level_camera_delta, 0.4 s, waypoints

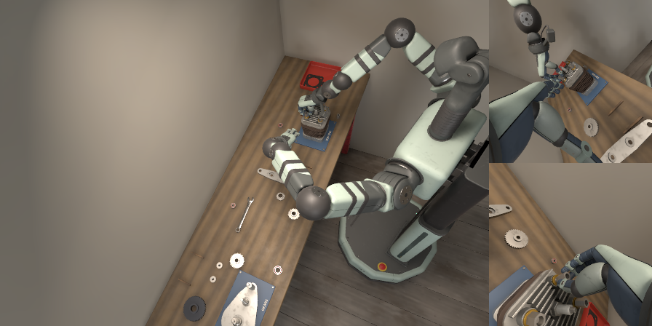R 50 1200 826, 1 100 0, -92 1 38, 7, tips 12 28 104, 18 49 106, 3 46 105, -11 42 102. L -27 1144 625, 0 100 1, -44 1 -90, 81, tips 12 29 92, 18 -108 92, 3 -108 93, -11 -109 90. Base. Camera 1393, -16 88 45, 98 18 0

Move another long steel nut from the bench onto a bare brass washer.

R500500500500500500504t500498500i500502500m500502500r500502500 Lt500499501i500500500m500500500r500500500 B500500500
